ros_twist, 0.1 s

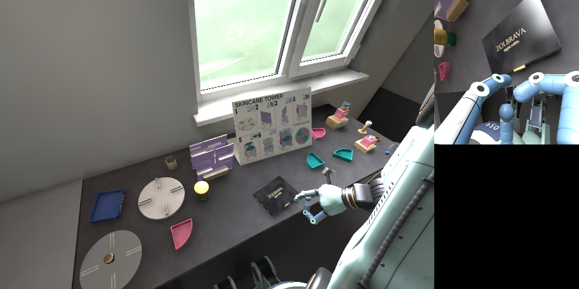R 206 -214 75, 53 44 -73, -57 -45 -69, 9, tips 0 0 146, 16 9 108, -16 9 108. Base. Camera 55 176 669, 64 -29 -71, -41 -91 0

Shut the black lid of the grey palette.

twist: {linear: {x: -0.175, y: -0.029, z: 0.100}, angular: {x: 0.00, y: 0.00, z: 0.00}}
gripper: {position: 0.009}
thumb: {thumb_x: 0.000, thumb_y: 0.000, thumb_z: 0.000}
index: {index_x: 0.000, index_y: 0.000, index_z: 0.000}
middle: {middle_x: 0.000, middle_y: 0.000, middle_z: 0.000}
cmd_vel: {linear: {x: -0.003, y: -0.001}, angular: {z: 0.00}}
